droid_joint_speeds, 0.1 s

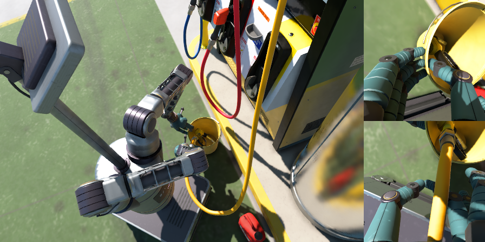R joints -42 118 17 88 39 -18 -19, 47 385 317, -23 26 -94, 92 38 -12, 0, tips 0 -12 231, 37 124 232, 0 9 235, -37 124 232. L joints 90 89 -22 90 128 50 -34, -44 605 248, 32 18 -93, 95 -1 32, 1, tips 0 22 231, 37 -9 233, 0 -8 234, -37 -1 233. Torso joints 25. Camera 612 -152 2184, -33 36 -87, 89 43 -16

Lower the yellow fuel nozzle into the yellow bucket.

[0.00, -0.03, -0.01, 0.01, 0.01, 0.02, 0.00, 1.00, 0.000, 0.000, 0.000, 0.000, 0.000, 0.000, 0.000, 0.000, 0.000, 0.000, 0.000, 0.000, 0.00, 0.00, 0.00, 0.00, 0.00, 0.00, 0.00, 1.00, 0.000, 0.070, 0.030, 0.000, -0.050, 0.020, 0.000, -0.010, 0.000, 0.000, 0.000, 0.000, 0.000]
